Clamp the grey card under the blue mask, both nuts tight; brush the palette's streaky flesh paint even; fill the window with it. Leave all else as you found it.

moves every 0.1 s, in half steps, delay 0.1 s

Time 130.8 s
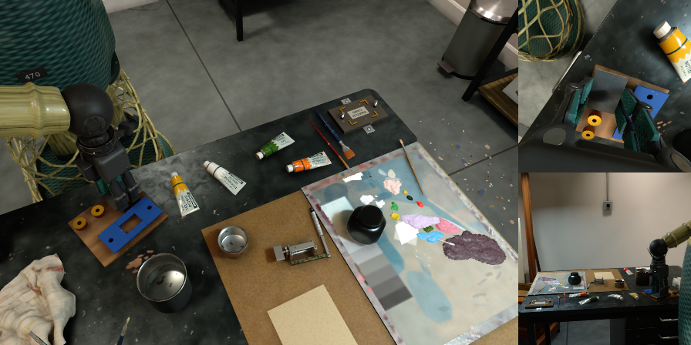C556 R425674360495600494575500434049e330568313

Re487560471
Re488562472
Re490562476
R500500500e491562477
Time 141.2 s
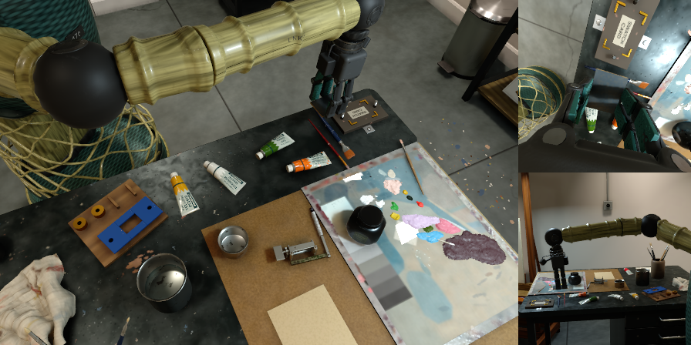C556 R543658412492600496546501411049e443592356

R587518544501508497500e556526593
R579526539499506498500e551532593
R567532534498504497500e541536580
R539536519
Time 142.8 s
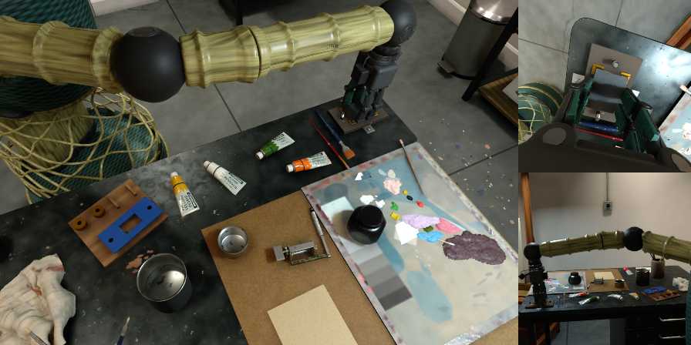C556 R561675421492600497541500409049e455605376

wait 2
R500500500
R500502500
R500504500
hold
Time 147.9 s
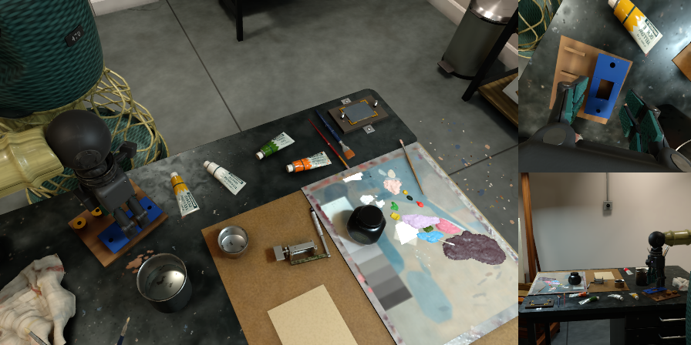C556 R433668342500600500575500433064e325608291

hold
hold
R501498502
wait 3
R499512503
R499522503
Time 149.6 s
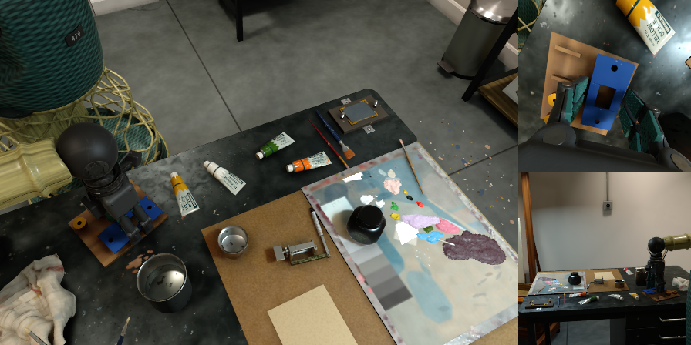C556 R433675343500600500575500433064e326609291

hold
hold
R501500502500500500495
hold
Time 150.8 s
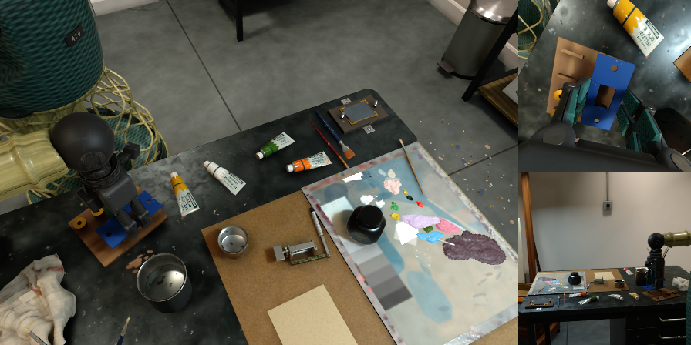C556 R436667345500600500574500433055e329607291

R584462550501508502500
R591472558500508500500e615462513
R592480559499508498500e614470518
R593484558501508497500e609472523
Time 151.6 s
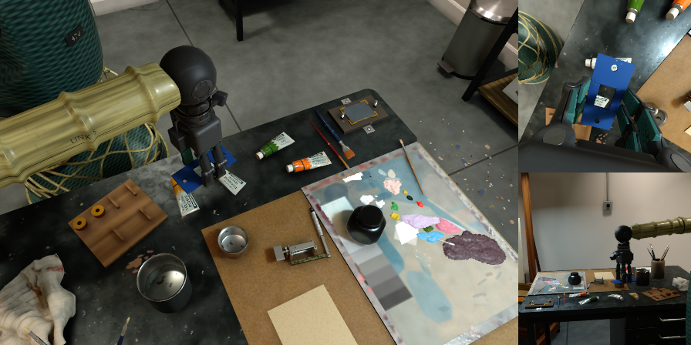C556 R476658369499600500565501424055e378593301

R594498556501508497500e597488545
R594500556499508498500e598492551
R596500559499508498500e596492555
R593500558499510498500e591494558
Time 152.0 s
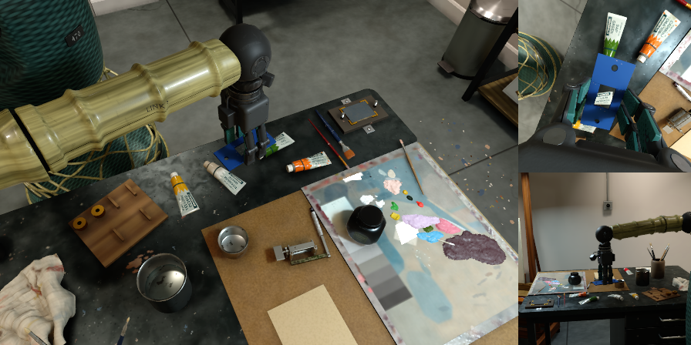C556 R497658382499600500560501420055e400590312

R595500557501510497500e587498560
R595502557501508497500e582500563
R595502557501508497500e583502569
R594502556499510498500e580506571
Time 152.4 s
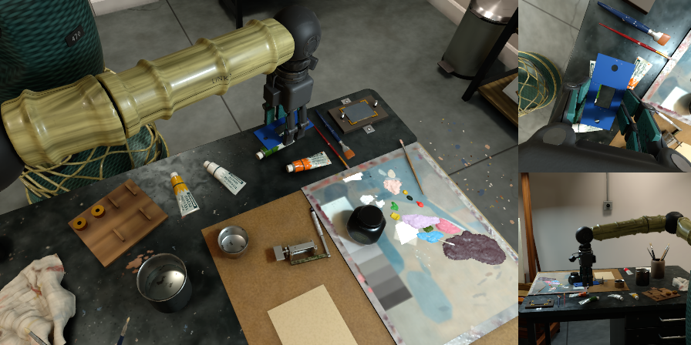C556 R518658394499600500555501416055e419590327

R594502556499510498500e578510575
R595508557499508498500e577512582
R594510556499508498500e571514583
R594510556501510497500e570516589
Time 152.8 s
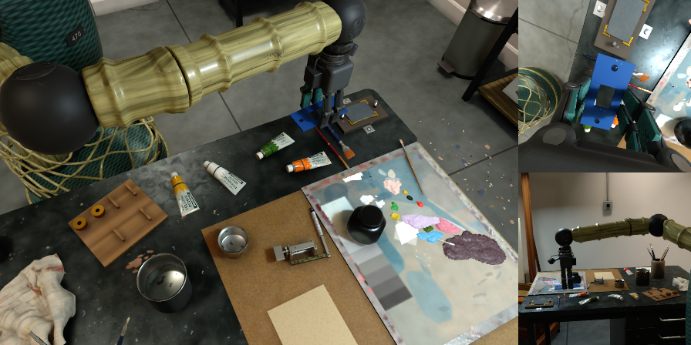C556 R538659407498600500549501413055e436593345

R595514557501510497500e566520594
R592518552498508497500e562526596
R581522545498506497500e554528589
R561532536499506498500e539530572
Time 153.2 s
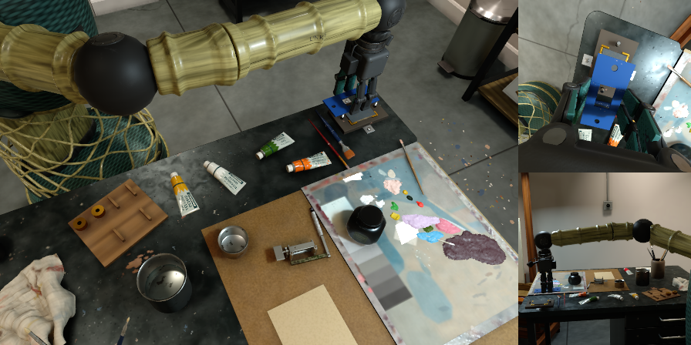C556 R557663419499600500543501410055e450598367

R534538517e521526539
R513540502e508524509
R501526495
hold
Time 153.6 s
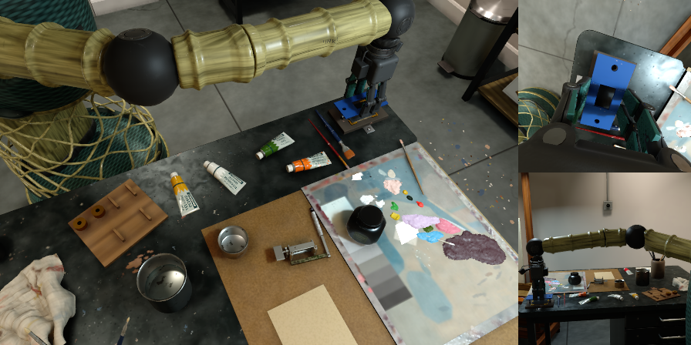C556 R562671421499600500542501409055e453603372

hold
hold
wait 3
R499500498
hold
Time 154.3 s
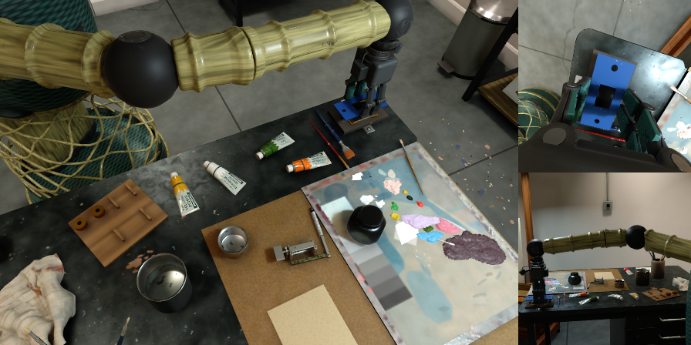C556 R562671421499600500542500409055e453603371

hold
hold
R500508500
R500516500
R500518500
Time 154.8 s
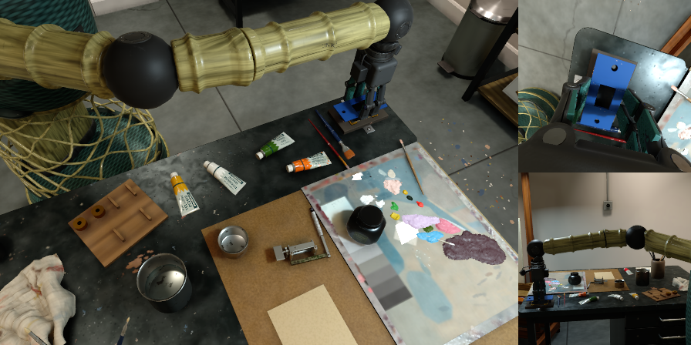C556 R562672421500600500542501409055e453604371

R498516501
R498510501
R500504500
hold
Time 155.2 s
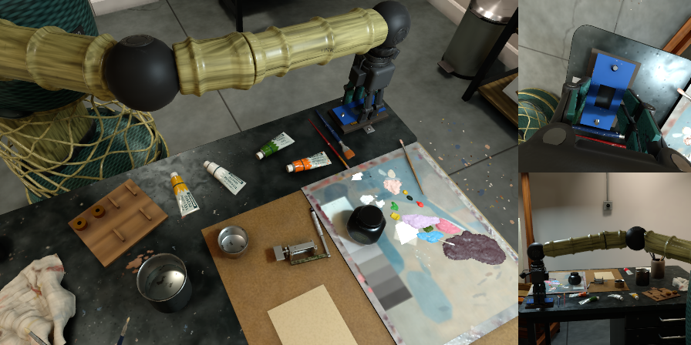C556 R562675421499600500542500409055e453605371

hold
R500502500
R498504501
hold
R500506500
R500506500
hold
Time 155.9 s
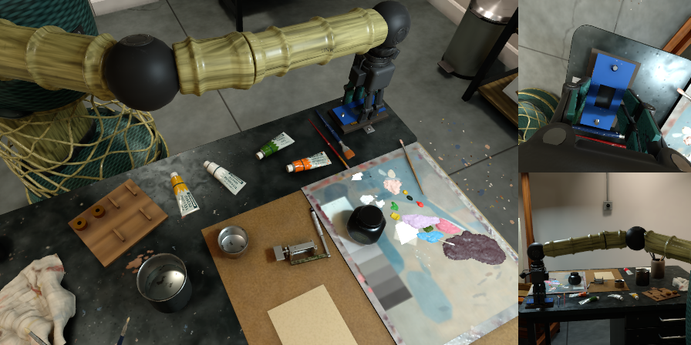C556 R562675421500600500542500409055e453605371

hold
hold
R500500500500500500510
R500500500500500500508
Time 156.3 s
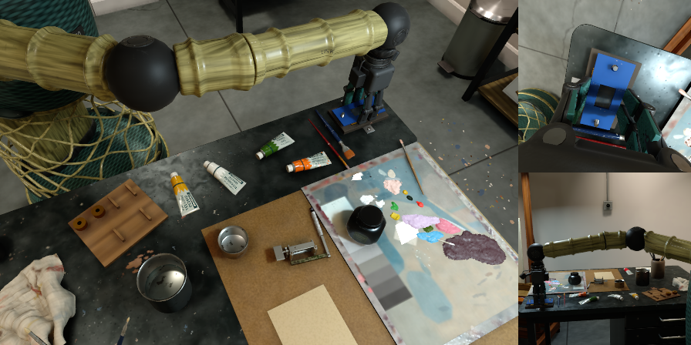C556 R562676421499600500542500409055e453605371

hold
hold
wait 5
R499498503
hold
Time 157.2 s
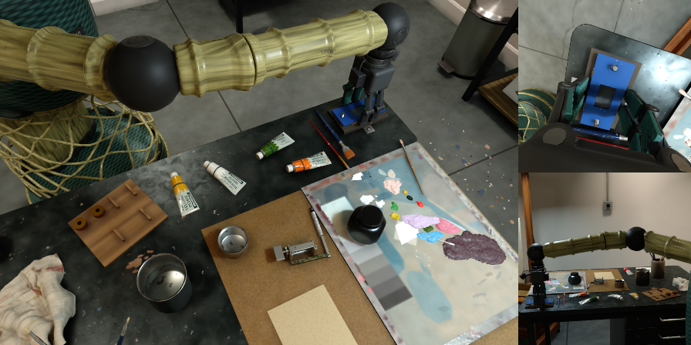C556 R562676421499600500542500409064e453605371

hold
hold
R499476498
R492454495e492476491
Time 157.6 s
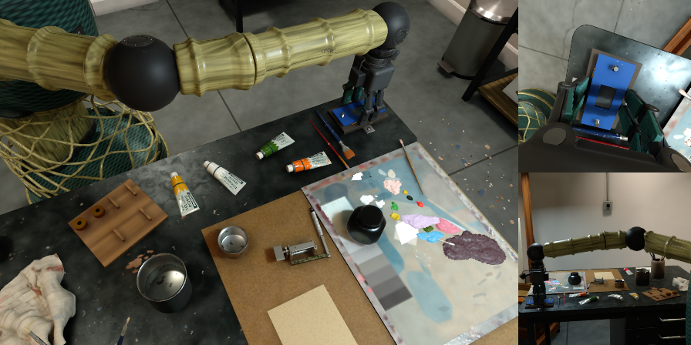C556 R562675422499600500542501409064e453604372

R466444483500496500500e479468461
R438450470500492500500e458462427
R419462458500492500500e445464409
R409474454500492500500e438470404
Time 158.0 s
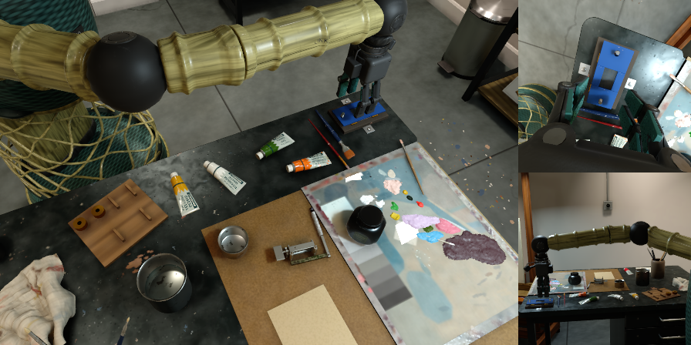C556 R553664417500600500545500411064e445596358

R404482453501490502500e434476406
R401484452501490502500e429480409
R403486451501490502500e433484419
R403488451499490503496e428486422
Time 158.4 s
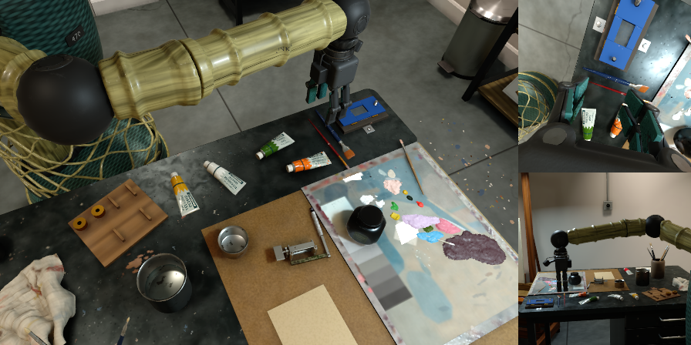C556 R532660406501600500551500414064e430591338

R403490451499490503500e425490426
R403494451501490502496e422494428
R403496451501490502500e419496432
R403498451499490503497e420498436
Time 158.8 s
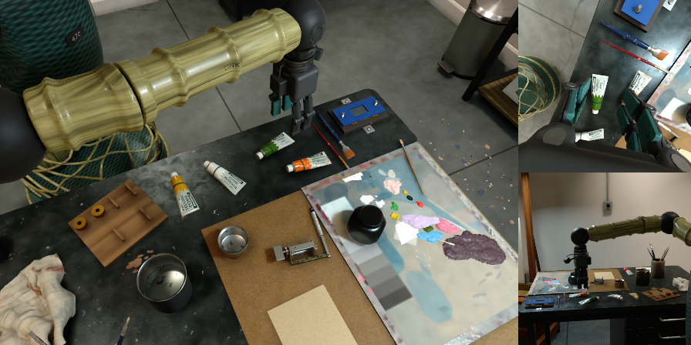C556 R514659397501600500557499418055e417590326

R404498453499490503500e417502440
R403500451501490502495e411504441
R400502450501490502500e409506445
R401500452499490503496e409508450
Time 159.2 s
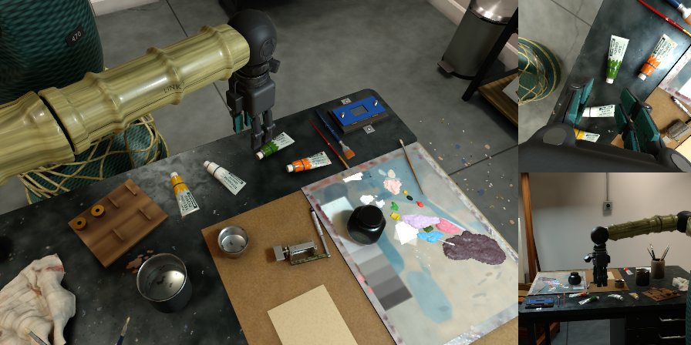C556 R490658385501600500563500422047e393590309

R403500451499490503500e407512453
R403500451501490502497e402516456
R403500451501490502500e396516460
R403502451499490503497e394516463
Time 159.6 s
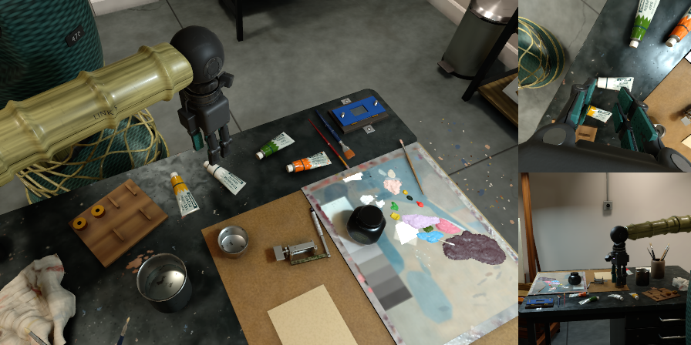C556 R469658374501600500569500428040e371593299

R404502453499490503500e394522468
R403504451499490503500e389530471
R403506451500490500500
R403508451500490500497
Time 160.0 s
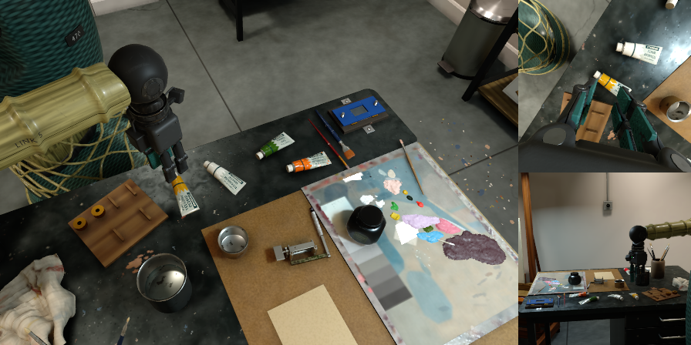C556 R448659363501600500574500433037e347599293

R401508452499490503500
R401510452499490503500
R403512451499490503500
R404514453499490503500
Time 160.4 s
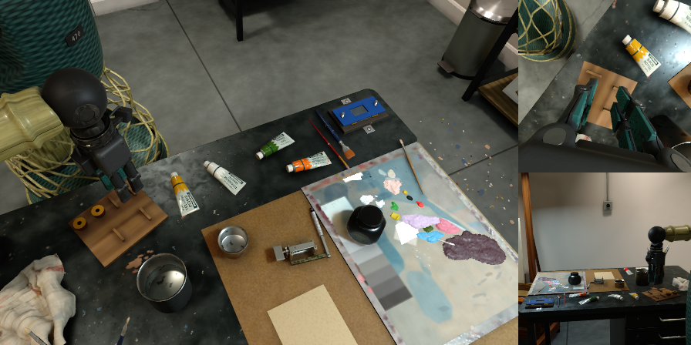C556 R427661353501600500579500439034e319607291

R410514456498490501500
R421516461498492501500
R450526474501494502500
R480534491
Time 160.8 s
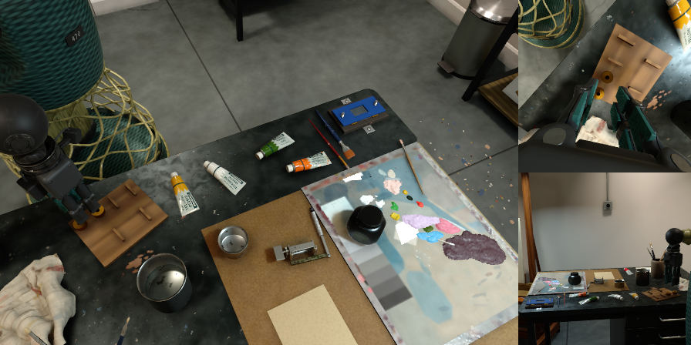C556 R409664344501600500583499444034e298618295

R497524499
R500508500498500501500
hold
hold
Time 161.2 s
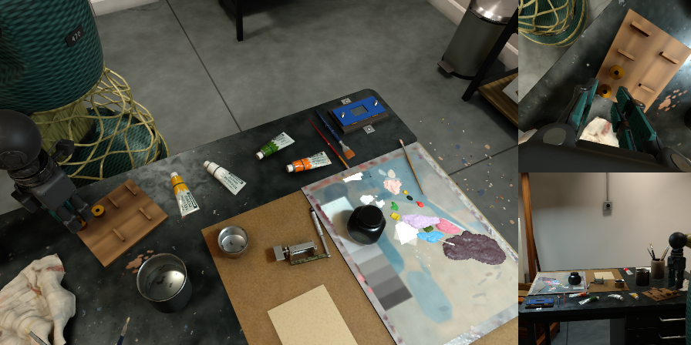C556 R408668343500600501583500445034e297618295

R500510500
R500522500
R500526500
R501522502
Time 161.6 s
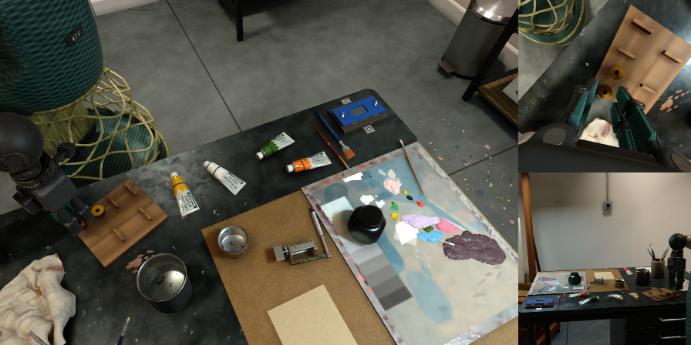C556 R407672343500600500583500444034e297619295

R501518502
R500516500
R498510501
hold
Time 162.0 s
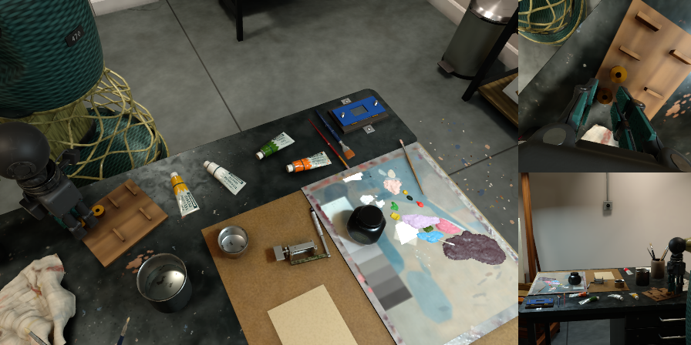C556 R408676343500600500583500445034e297619295

R501500502
hold
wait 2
R500498500500500500479
hold
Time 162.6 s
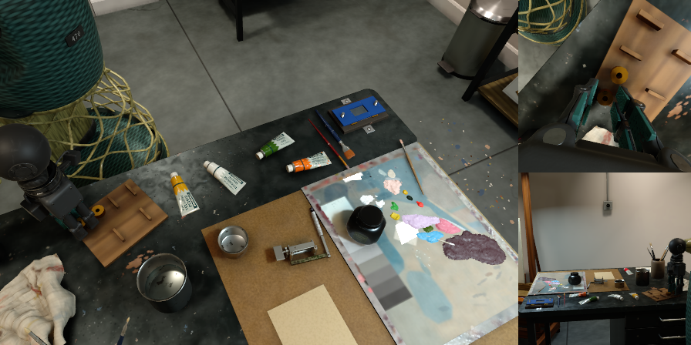C556 R408676343500600500583500445034e297619295

hold
hold
hold
hold
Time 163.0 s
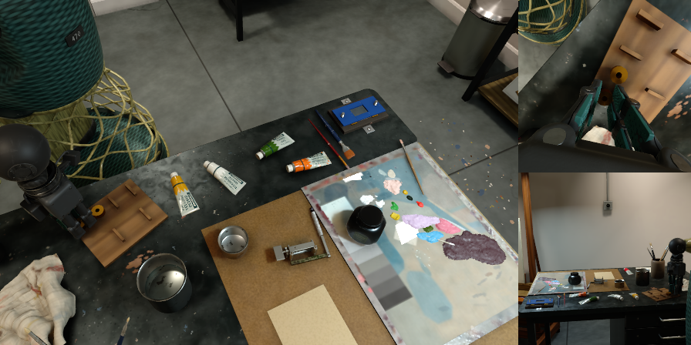C556 R407676343500600500583500444022e297619295

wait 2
R501474502
R508450505500498500500
R529444517500486500500
R555452530500472500500e579464483
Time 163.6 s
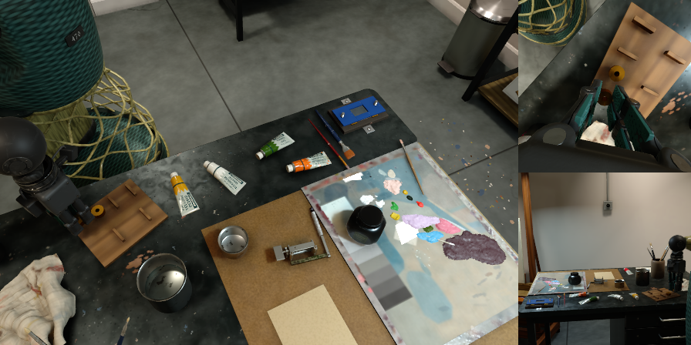C556 R409669343501600500584500446022e301616294

R571466537498464501500
R576480541500462500500
R578482540500462500500
R578484540500462500500
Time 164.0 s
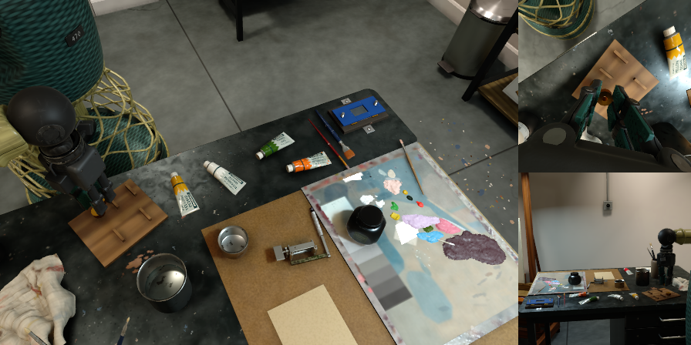C556 R424662351500600500596500471022e324607291

R578486540502462499500
R579488541501462497500
R576490541501462497500e595476511
R577490543500462500500e592482510
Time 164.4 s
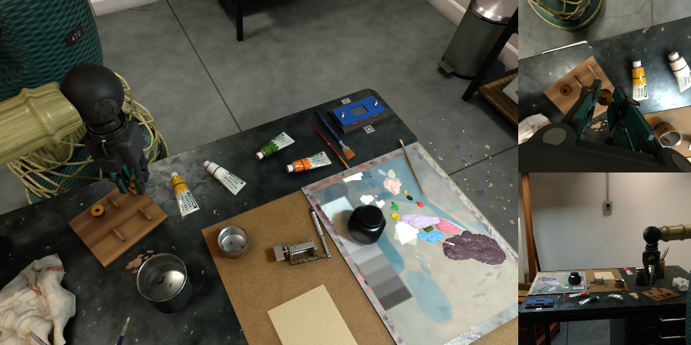C556 R439660359499600500600501496022e340601292

R578492540500462500500
R578496540501462497500
R576498541501462497500
R576498541499462498500e586492523
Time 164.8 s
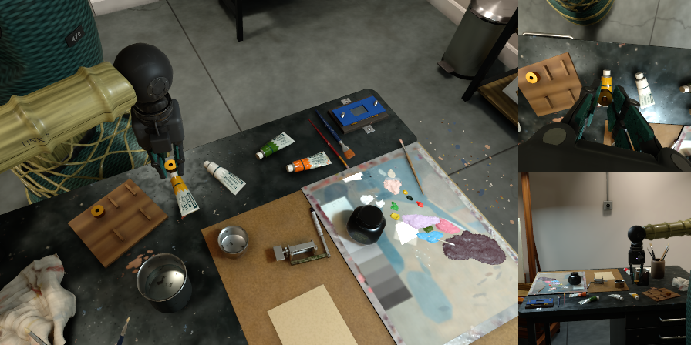C556 R458658369499600500596501528022e366595297

R578498540499462498500e586496527
R578500540502462499500e580496529
R578500540502462499500e581496533
R578498540499462498500e579498534
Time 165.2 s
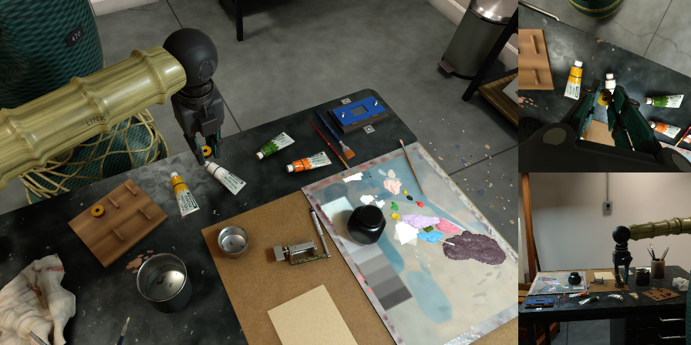C556 R475658378499600500584501555022e384594303

R576498541499462498500e575500536
R576500541501462497500e572500538
R576500538501462497500e571502541
R576500538499462498500e570504542
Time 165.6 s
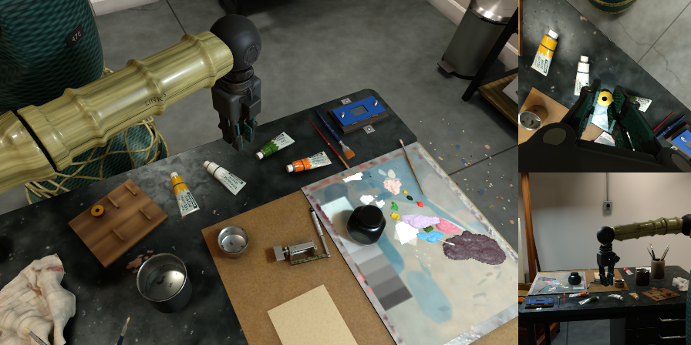C556 R492658386499600500564500577022e401594312

R578502540500462500500e569506545
R578500540502462499500e564508545
R576502538501462497500e564510548
R575504539499464498500e563512551
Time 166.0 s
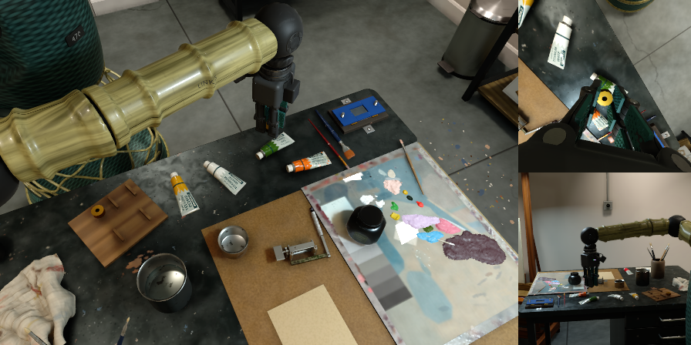C556 R509658395499600501539500592022e416596323

R578506540499462498500
R576506538499462498500
R576508538501462497500e558514558
R576510538501462497500e557520559
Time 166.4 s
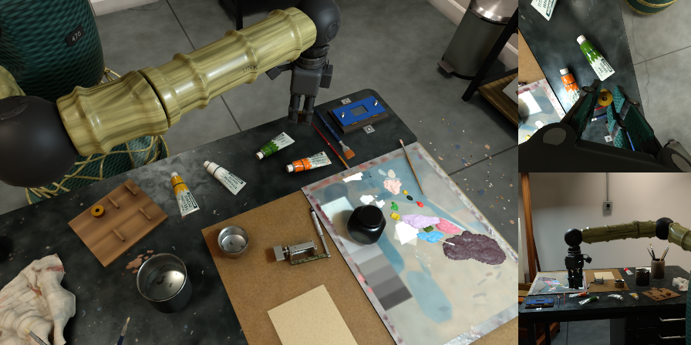C556 R526660404499600500511500599022e430598336

R576512538499462498500e554518563
R576510538499462498500e556518569
R573512536499464498500e550518568
R565516531501468497500e540518560
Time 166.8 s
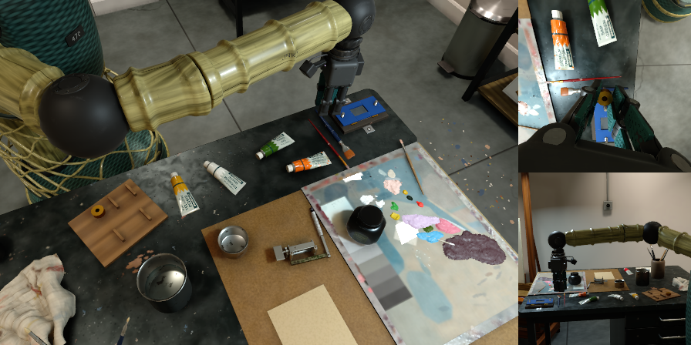C556 R543662413499600500482500598022e443603352

R542526519501480497500e524518537
R517534506499492498500e511518514
R503522498e503514501
R499508498e498506497
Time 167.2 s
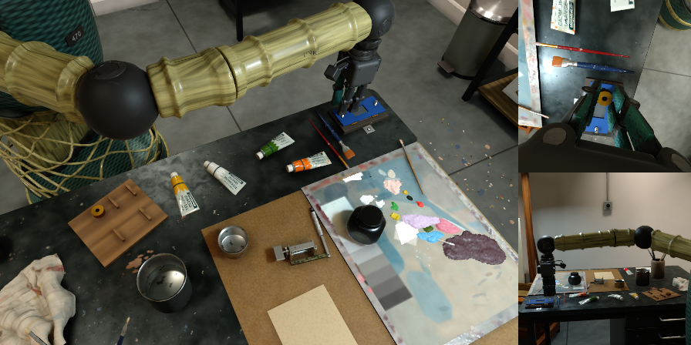C556 R551668417499600500469500595022e447606357

hold
hold
R502502499
R503506498
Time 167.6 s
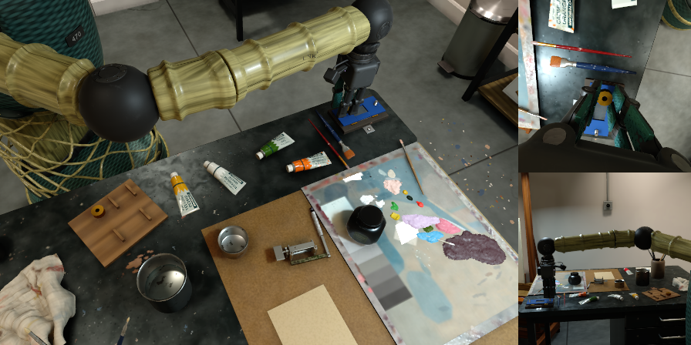C556 R551669416500600500469500595022e447606357

R502506499
R500506500
hold
R500504500
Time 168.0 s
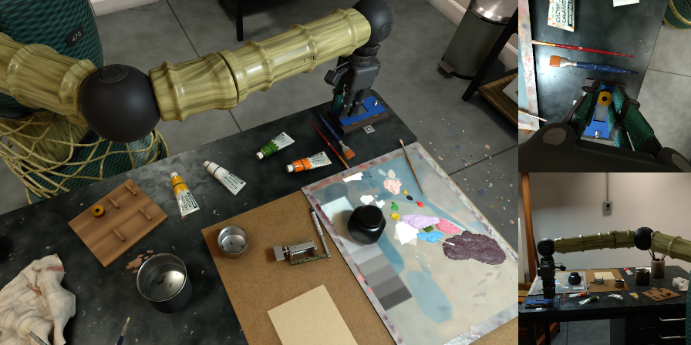C556 R551670416500600500470500595022e447607357

R500506500
R500508500
R500506500
hold
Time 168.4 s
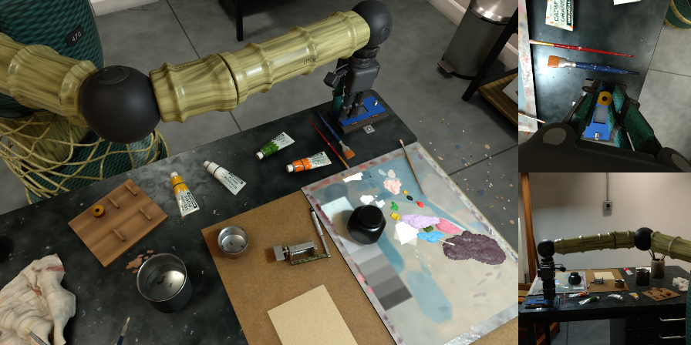C556 R551671416500600500469500595022e447608357

hold
R500500500500542500500
R501500502500584500500e497438514
R501500502500600500500e495396531
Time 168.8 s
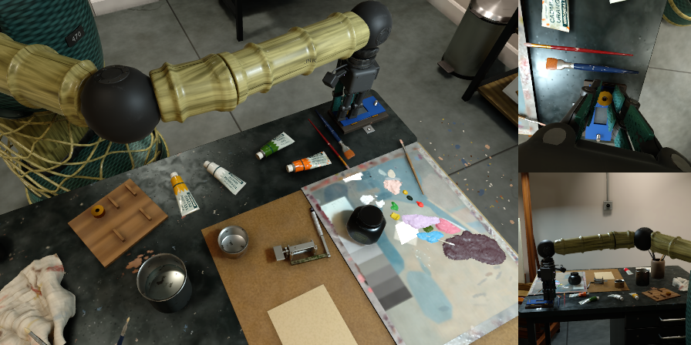C556 R551672416500600500490500600022e447602358

R500500500500604500500e499410533
R500500500498606501500
R500500500498606501500e499472514
R500500500498604501500
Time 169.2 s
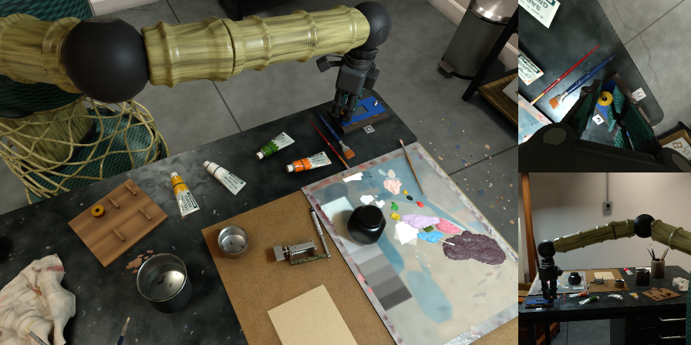C556 R551672416500600501556500583022e446590363

R500500500498606501500
R500500500498604501500e501476518
R500500500499604503500
R500500500499606503500e502478520
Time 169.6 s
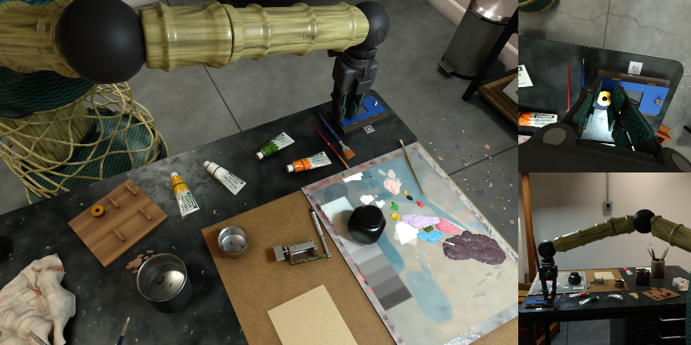C556 R551672416501600500600499509022e446583366

R501500502499604503500
R501500502501604502500
R501500502501604502500e500476523
R500500500499606503500
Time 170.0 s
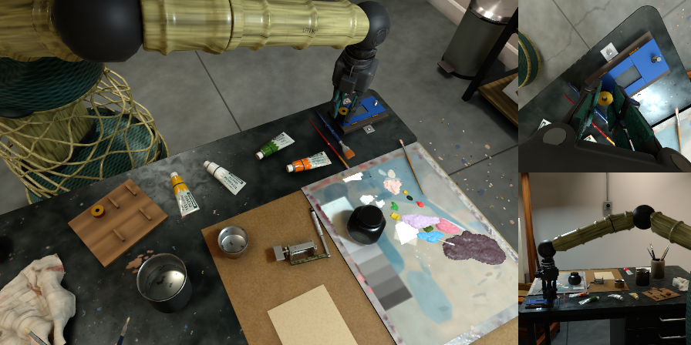C556 R551672416501600500576500435021e445577371

R500500500501606502500e501476525
R501500502501610502500
R501500502501610502500e501476529
R501500502501608502500
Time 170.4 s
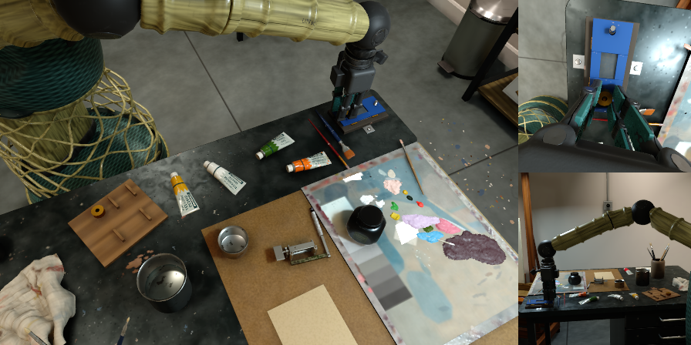C556 R551672416500600500504500400021e445571377

R501500502501608502500
R501500502500610500500e501474537
R501500502500612500500
R501500502501610502500
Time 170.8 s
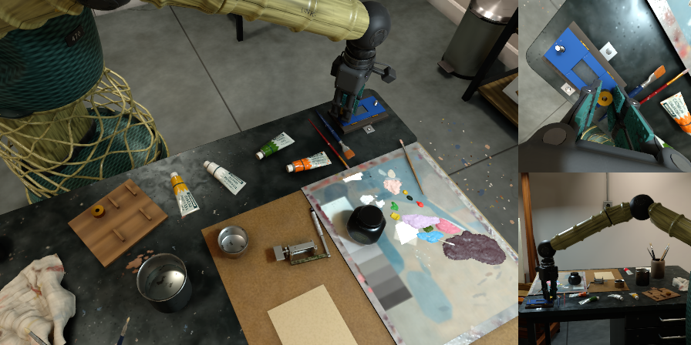C556 R551672416500600500429500430021e445565385

R501500502500608500500e501478544
R501500502500608500500
R501500502501610502500
R501502502498610501500e501482553
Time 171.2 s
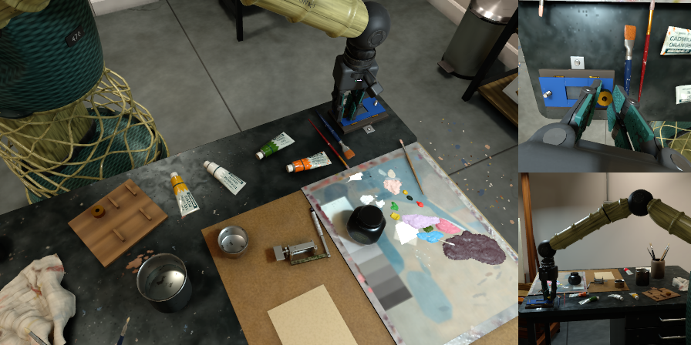C556 R551672416500600500400500505021e445560396

R499502503498610501500
R501502502501596502510
R501502502501554502509
hold
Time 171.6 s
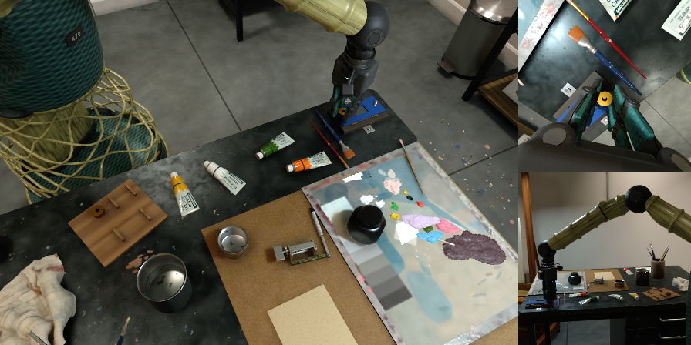C556 R551672416500600500430500571030e445557405

R499498498498502501500
hold
hold
hold
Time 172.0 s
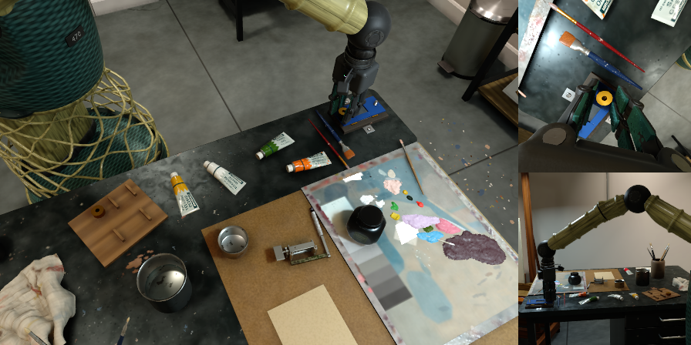C556 R551672416500600500432500573031e445557406

R500500500500454500500e499506471
R500500500500408500500
R501500497502390499500
R500500500502390499500e498520443
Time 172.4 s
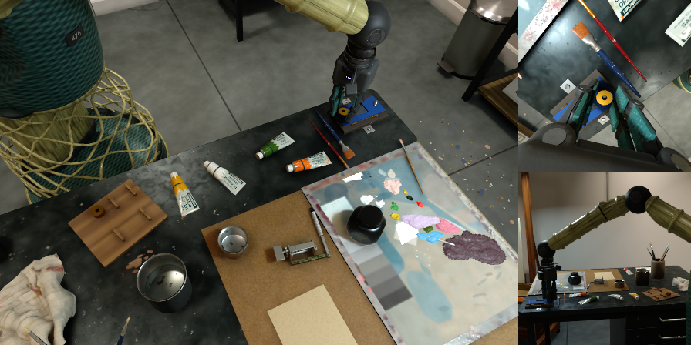C556 R551672416500600500407500537031e446560398

R499498503500390500500
R500500500500390500500e501524451
R500500500500390500500
R500500500502390499500e497526453
